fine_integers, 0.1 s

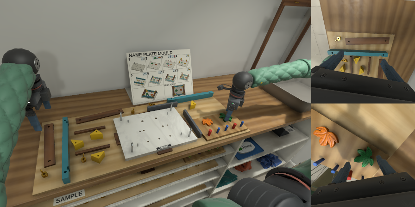R 546 -101 63, 0 0 -100, 71 -70 0, 77. L 609 751 184, 0 0 -100, 99 -15 0, 110. Camera 26 570 647, 73 -33 -60, -35 -93 9
54602,-10055,6345,28952,12118,-8,7700,60895,75116,18424,23830,20413,33,11000

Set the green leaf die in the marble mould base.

54595,-10064,4518,28963,12114,12,7700,60903,75125,18394,23833,20408,30,11000
